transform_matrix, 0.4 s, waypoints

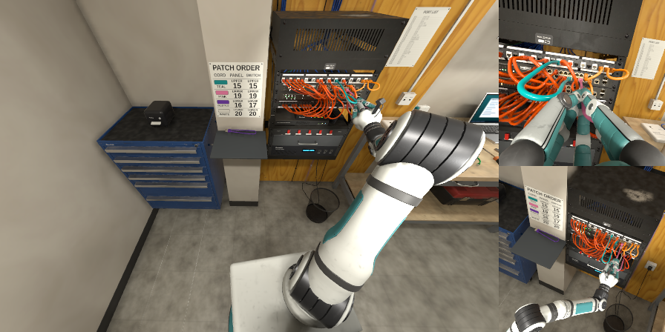R 661 -420 1273, 97 -14 20, 4 -71 -70, 1, tips 0 -9 149, 9 -5 152, 8 5 151, -1 8 150, -6 -1 150. Base. Camera 20 173 1622, 68 -10 -73, -15 -99 0
matrix: -0.240 0.036 0.970 0.661 -0.691 -0.709 -0.144 -0.420 0.682 -0.705 0.196 1.273; gripper: 0.001; thumb: 0.000 -0.009 0.149; index: 0.009 -0.005 0.152; middle: 0.008 0.005 0.151; ring: -0.001 0.008 0.150; little: -0.006 -0.001 0.150
base: 0.000 0.000 0.000

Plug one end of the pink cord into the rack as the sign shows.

matrix: -0.241 0.036 0.970 0.658 -0.690 -0.709 -0.145 -0.421 0.682 -0.704 0.195 1.273; gripper: 0.000; thumb: 0.000 -0.013 0.144; index: 0.009 -0.003 0.144; middle: 0.005 0.007 0.143; ring: -0.005 0.007 0.143; little: -0.008 -0.003 0.143
